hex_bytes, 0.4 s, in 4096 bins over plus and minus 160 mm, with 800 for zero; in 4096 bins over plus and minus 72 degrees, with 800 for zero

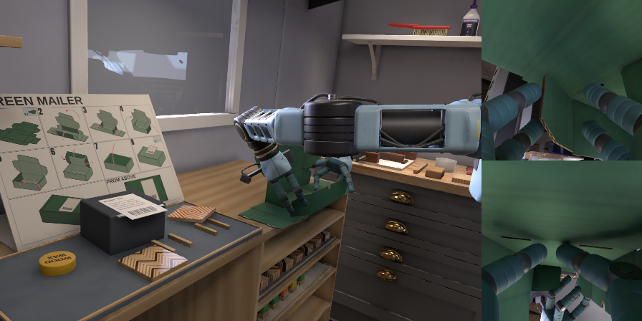R 276 311 1118, -56 59 -59, 78 13 -61, 7, tips 19 -19 131, 19 3 130, -19 91 116, -19 -93 115. L 159 298 904, 55 83 2, -5 0 100, 34, tips 18 25 131, 19 -24 131, -19 -24 131, -19 26 131. Base. Camera 1226, 2 22 97, 100 -8 0

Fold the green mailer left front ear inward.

7FB801805800800800EFC8008008008008008008008008008008008008CA5A078065583256796780080080080082280D8008008008007D780C800800800
